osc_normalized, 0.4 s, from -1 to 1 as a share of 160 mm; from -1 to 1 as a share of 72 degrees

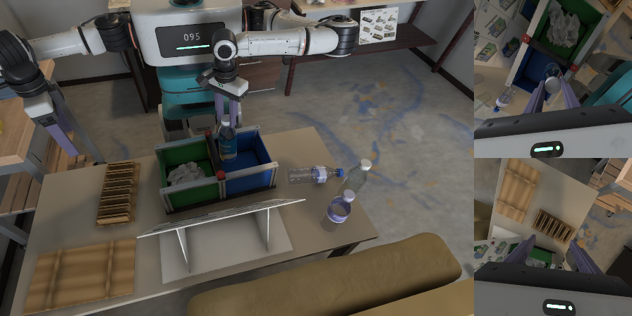R 367 -370 1083, 0 0 -100, -95 -30 0, 90. L 303 74 1015, 0 0 -100, -72 -69 0, 39. Base. Camera 928 -20 1616, -61 13 -79, 19 98 1

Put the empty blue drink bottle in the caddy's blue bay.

[0.000, 0.000, 0.000, 0.000, 0.000, 0.000, -0.40, -0.004, 0.001, -0.242, 0.002, 0.002, 0.000, 0.49, 0.000, 0.000, 0.000]
